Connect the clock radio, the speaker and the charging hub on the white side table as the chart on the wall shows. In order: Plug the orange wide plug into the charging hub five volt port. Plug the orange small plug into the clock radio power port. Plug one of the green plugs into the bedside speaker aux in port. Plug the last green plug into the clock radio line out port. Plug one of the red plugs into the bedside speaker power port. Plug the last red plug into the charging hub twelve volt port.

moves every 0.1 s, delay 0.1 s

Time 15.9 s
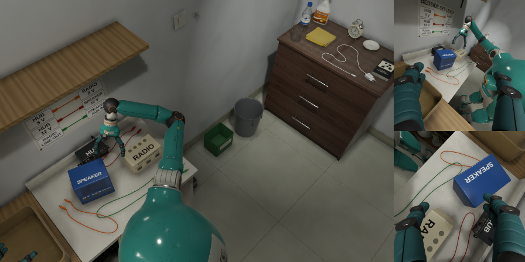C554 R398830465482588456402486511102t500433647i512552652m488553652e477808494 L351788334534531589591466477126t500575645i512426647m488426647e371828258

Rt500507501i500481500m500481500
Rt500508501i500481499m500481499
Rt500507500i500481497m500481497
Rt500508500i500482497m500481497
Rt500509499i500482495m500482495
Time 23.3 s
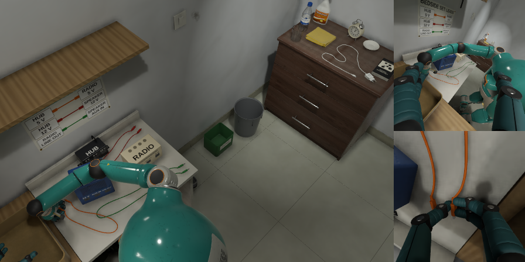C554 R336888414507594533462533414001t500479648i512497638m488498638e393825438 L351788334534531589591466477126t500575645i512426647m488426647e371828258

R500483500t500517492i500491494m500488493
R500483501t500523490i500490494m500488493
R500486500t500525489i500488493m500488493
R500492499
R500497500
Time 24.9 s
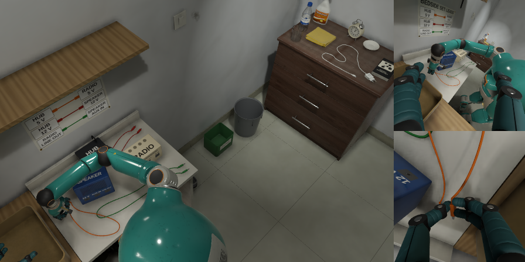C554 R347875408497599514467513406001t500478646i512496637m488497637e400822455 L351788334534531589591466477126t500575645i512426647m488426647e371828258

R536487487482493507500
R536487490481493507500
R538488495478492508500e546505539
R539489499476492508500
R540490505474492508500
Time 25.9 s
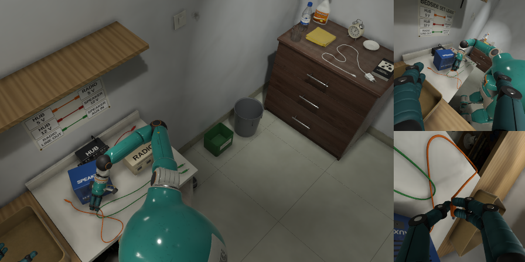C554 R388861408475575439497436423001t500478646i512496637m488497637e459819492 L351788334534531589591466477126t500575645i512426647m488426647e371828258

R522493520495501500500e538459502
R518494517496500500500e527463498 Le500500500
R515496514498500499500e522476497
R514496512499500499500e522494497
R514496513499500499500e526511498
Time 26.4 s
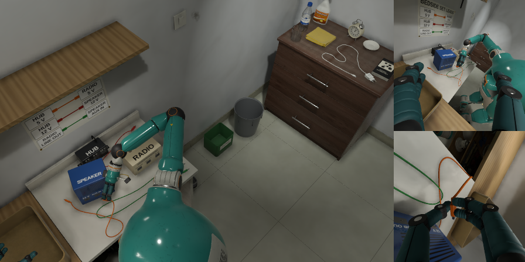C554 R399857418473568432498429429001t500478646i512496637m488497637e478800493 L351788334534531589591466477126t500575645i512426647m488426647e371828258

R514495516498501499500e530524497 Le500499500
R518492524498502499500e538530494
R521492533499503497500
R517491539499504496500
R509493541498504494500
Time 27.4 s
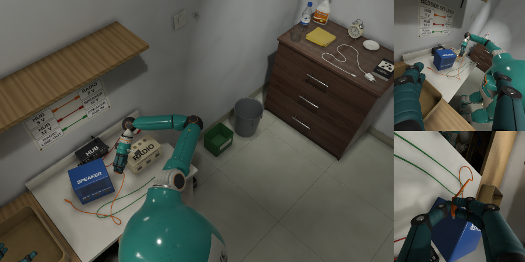C554 R408851453475569432477427435001t500480648i512497637m488498638e497810490 L351788334534531589591466477126t500575645i512426647m488426647e371828258

R478501538498508495500t500526488i500488492m500486490
R474504534497508497500
R472506532497509500500e475496505
R469507528496509502500t500506497i500496498m500495497e478514504 Le500500501
R467509522495509504500t500509495i500493497m500492496
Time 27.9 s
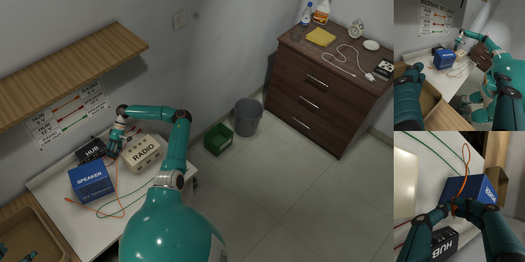C554 R396852474471567432463427443001t500480647i512497637m488498638e484804493 L351788334534531589591466477126t500575645i512426647m488426647e371828258

R467511515495510506500t500513493i500491496m500489494
R468514510495511507500t500517492i500489495m500488493
R470514503495512508500t500522490i500489493m500487492
R473515496495513510500t500525489i500489492m500487491
R477516490496513511500e509524495
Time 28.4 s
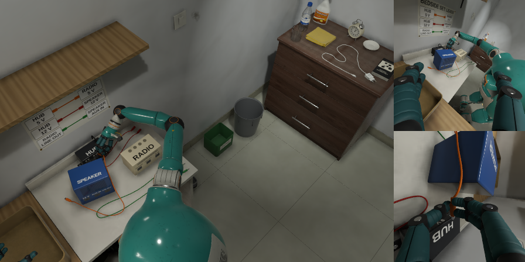C554 R378858481452556433462418458001t500478647i512495637m488496637e475819493 L351788334534531589591466477126t500575645i512426647m488426647e371828259

R480517487496512511500e509524494
R484518488495509510500e507528492
R488519491495507509500e504529491
R491518495496505507500
R495516497497503505500
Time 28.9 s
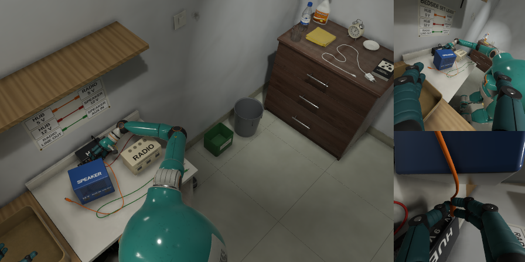C554 R368867475431540439471408473001t500478646i512495637m488496637e479834489 L351788334534531589591466477126t500575645i512426647m488426647e371828259

R497514499497501503500
R498511500498500502500
R499508500499500502500
R500505500
hold
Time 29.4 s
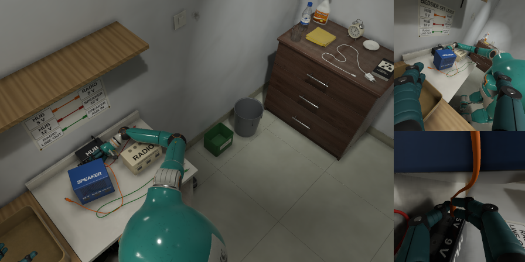C554 R366874474427533439476405477001t500478646i512495637m488496637e478842486 L351788334534531589591466477126t500575645i512426647m488426647e371828259

hold
hold
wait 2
Re499495503
Re499487507
Re499482508
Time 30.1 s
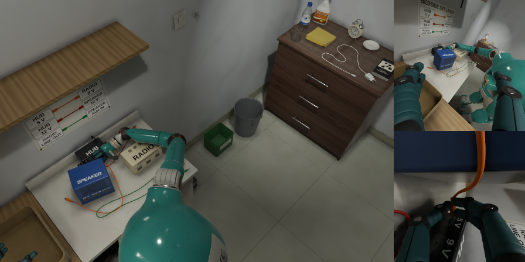C554 R366875475427532439477405477001t500478646i512495637m488496637e478842486 L351788334534531589591466477126t500575645i512426647m488426647e371828259

R500500500e497480508
R500500500499500500500e496480507
Re497486505
R500500500500500500500
hold
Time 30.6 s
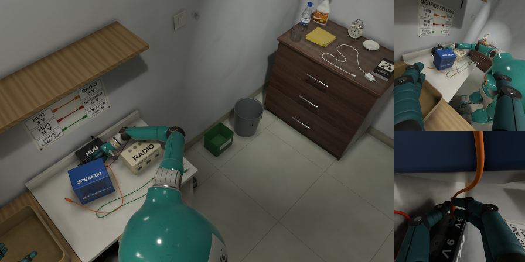C554 R366875475427532439477405478001t500478646i512495637m488496637e476833490 L351788334534531589591466477126t500575645i512426647m488426647e371828259

R500500500
hold
hold
R500502500
R499504501500501501500
R499505501499502502500e504513495
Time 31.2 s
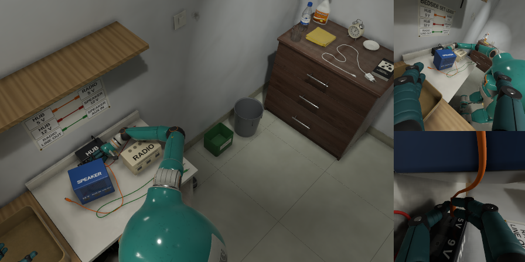C554 R366875475427532439477405478001t500478646i512495637m488496637e476833490 L351788334534531589591466477126t500575645i512426647m488426647e371828259

R500505502499501502500e503515494
R500504501500501502500
hold
R500500500500500500500
hold
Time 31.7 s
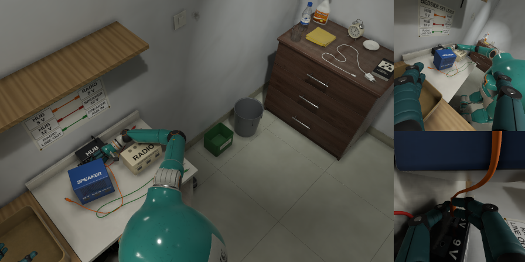C554 R366877475425529441479404479001t500478646i512495637m488496637e477838488 L351788334534531589591466477126t500575645i512426647m488426647e371828259

hold
hold
R499500501e499506498
R498500502500499501500e497509497
R497501502e495509497
R496500504e494507498
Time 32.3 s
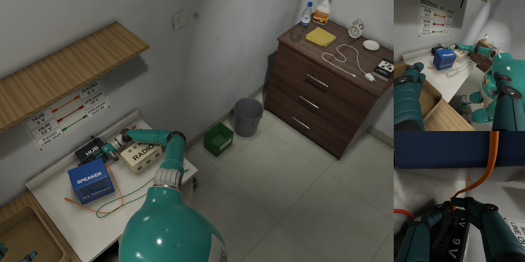C554 R365877476426529440479404479001t500478646i512495637m488496637e477839487 L351788334534531589591466477126t500575645i512426647m488426647e371828259

R495500505499500500500e493507498
R494501506e492507497
R493500507500500500500t500509499i500499499m500498499e492506497
R492500508t500515497i500498498m500497498e492506497
R491500510t500518496m500496498e492505497
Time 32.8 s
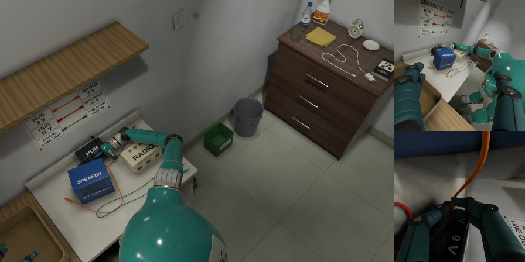C554 R363877477426529439480404480001t500477647i512496637m488496637e473843486 L351788334534531589591467477126t500575645i512426647m488426647e371828259

R491500510t500521494i500495496m500494497e492505497
R492500510t500524491i500491494m500492495e493505498
Rt500525489i500488492m500489494e495503498
hold
hold
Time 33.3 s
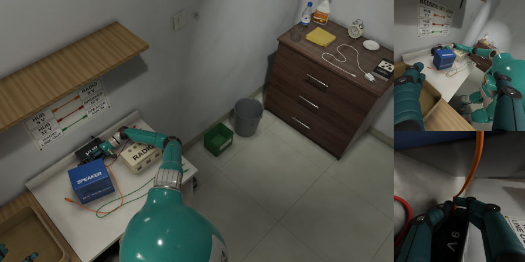C554 R363877478427529438479404479001t500480648i512499638m488497637e471845485 L352788333534531589591467477126t500575645i512426647m488426647e371828259

hold
hold
R494501505
R496501503
R499501500
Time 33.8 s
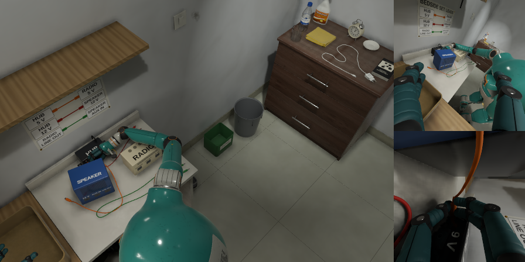C554 R363877478427529438479404479001t500479648i512498637m488497637e471845485 L351788333534531589591467477126t500575645i512426647m488426647e371828259

R501501498t500509496i500494498m500496498
Rt500513493i500491496m500495496
Rt500515492i500489495m500493495
Rt500520491i500489494m500492494
Rt500525489i500488493
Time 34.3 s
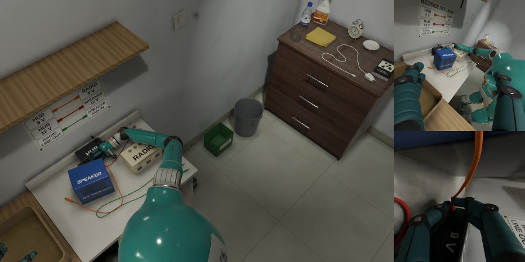C554 R362877478426529439480404479001t500477647i512495637m488495636e473845485 L351788334534531589591466477126t500575645i512426647m488426647e371828259

Rt500513494i500501504m500503505
Rt500508494i500516508m500516508
Rt500504495
Rt500500496i500516508m500516507
Rt500495499i500517506m500514504
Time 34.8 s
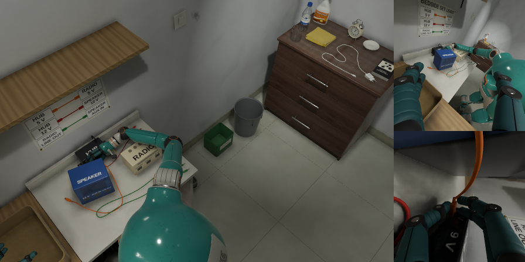C554 R362876478426529439480404479013t500477644i512507643m488507643e473845485 L351788334534531589591466477126t500575645i512426647m488426647e371828259

Rt500491502i500511503m500508502
Rt500490505i500506501m500504500
Rt500495504i500500499
Rt500502502i500499499
Rt500507499m500501501
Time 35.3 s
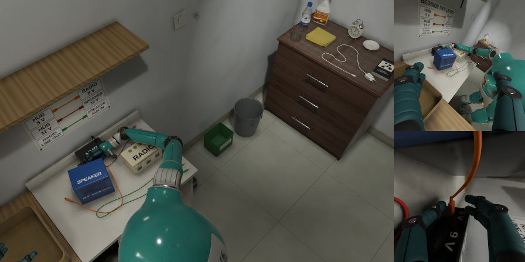C554 R362876478426529439480404479034t500466648i512518647m488517646e473845485 L351788334534531589591466477126t500575645i512426647m488426647e371828259

Rt500507498
hold
hold
R504502500t500502499
R507500502t500503499
R512498505t500505498
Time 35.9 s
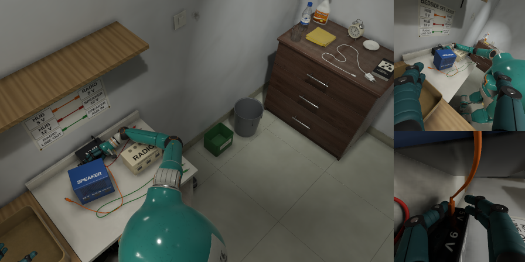C554 R362876478426528439480404479028t500473646i512517646m488518647e473845485 L351788334534531589591466477126t500575645i512426647m488426647e371828259

R515493507t500506498
R515485506
R515482504t500501500
R514483504t500497501e514494502
R510489503e509499499
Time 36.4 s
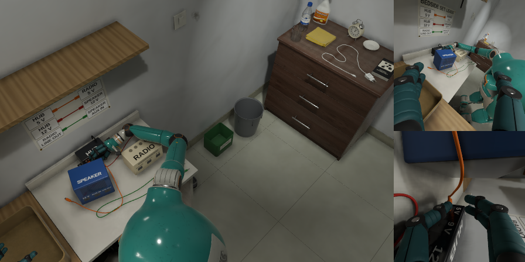C554 R370871481426529439480404479022t500478644i512517646m488518647e480841486 L351788334534531589591466477126t500575645i512426647m488426647e371828259

R504495501t500497501e504501499
hold
R500501499
hold
Rt500488500i500491500m500491500
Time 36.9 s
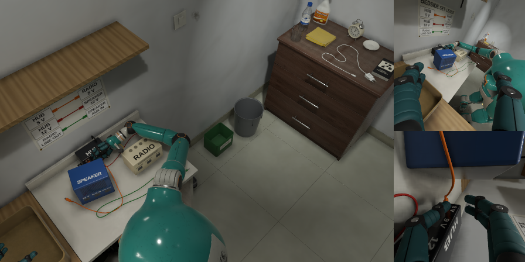C554 R372868482426529439480404480026t500475645i512517646m488518647e483841486 L351788334534531589591466477126t500575645i512426647m488426647e371828259

Rt500483500i500483493m500483493
Rm500483493
Ri500486493m500486493
Ri500492496m500492496
Rm500495497
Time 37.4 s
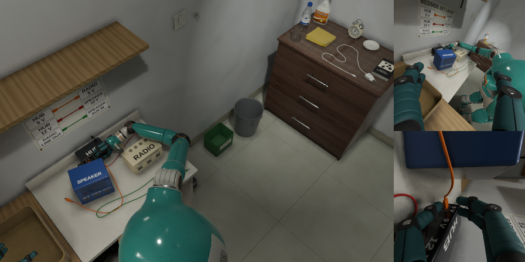C554 R372868482426529439480404480025t500459645i512501640m488501640e483841486 L351788334534531589591466477126t500575645i512426647m488426647e371828259

hold
hold
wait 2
R500495499501500499500
R498489497503500498500
R497481493505500497500
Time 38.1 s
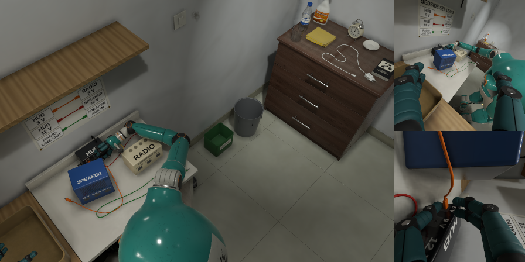C554 R372867481426529439479404479021t500458645i512496638m488496638e483840486 L351788334534531589591466477126t500575645i512426647m488426647e371828259

R495473490507500496500
R493462487509500495500
R492456484511500493500e498446513
R491454480513499492500e493435511
R489458478514499491500e486432507
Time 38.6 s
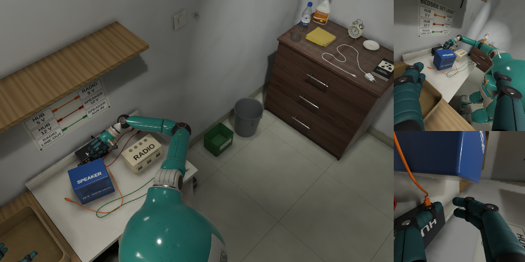C554 R369851476429544445471411465021t500458645i512496638m488496638e483822492 L351788334534531589591466477126t500575645i512426647m488426647e371828259

R490471481512499492500e483444502
R492484485510499493500e484460499
R493488488509499494500e486469497
R494490488509499494500e486480498
R494491487509500494500e486494500
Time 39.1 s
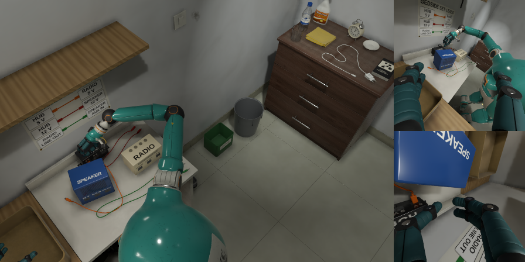C554 R364836467438564455461425447021t500458645i512496638m488496638e476795493 L351788334534531589591467477126t500575645i512426647m488426647e371828259

R492490486511499494500e480505502
R491497484512499492500
R489495482512499492500
R489496482512499492500
R487496478515498490500
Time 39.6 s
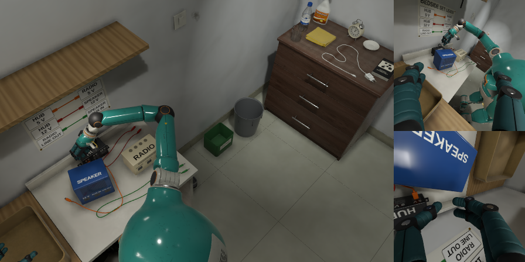C554 R360833458448580469453443433021t500458645i512496638m488496638e463798493 L351788334534531589591466477126t500575645i512426647m488426647e371828259

R484497472518497486500
R481498467521497484500
R478499462524496481500
R476499457526495478500e413484447
R476501456525495478500e426471440
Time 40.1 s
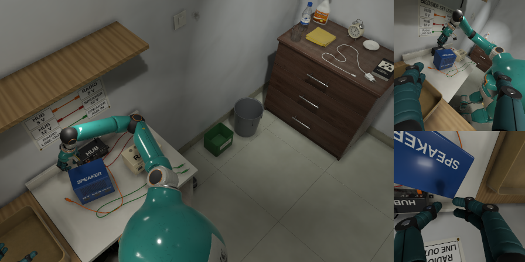C554 R352833443473596498447484417021t500458645i512496638m488496638e426803483 L351788334534531589591466477126t500575645i512426647m488426647e371828259

R478505459524495479500e440466435
R483514467520496482500e455475440
R487524475515497485500e469486449
R491535484510498490500e480495463
R494542490505499495500e488499476
